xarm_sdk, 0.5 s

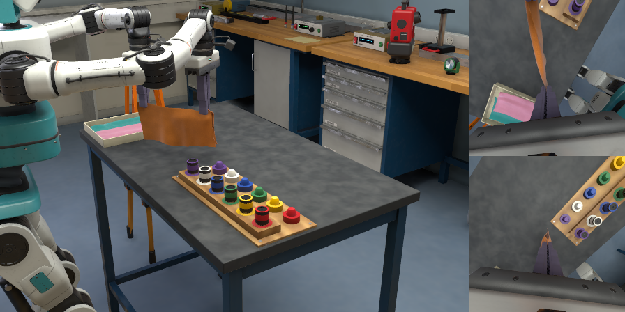R 546 -145 141, 0 -1 -100, -78 -63 0, 2. L 413 15 140, -1 1 -100, -78 -63 0, 3. Base. Camera -55 -1547 628, 41 83 -39, 89 -45 -2
right.set_servo_cartesian([545.6, -145.4, 140.6, 179.8, -0.4, -51.0])
right.set_gripper_position(14)
left.set_servo_cartesian([413.2, 15.4, 139.5, 179.8, 0.6, -50.9])
left.set_gripper_position(17)
base.move(0.0, 0.0, 0.0)

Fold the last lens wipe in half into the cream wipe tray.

right.set_servo_cartesian([546.1, -166.2, 146.1, 179.9, -0.2, -35.6])
right.set_gripper_position(0)
left.set_servo_cartesian([376.1, -44.4, 144.3, 179.5, 0.6, -35.5])
left.set_gripper_position(30)
base.move(0.1, 0.1, 0.0)
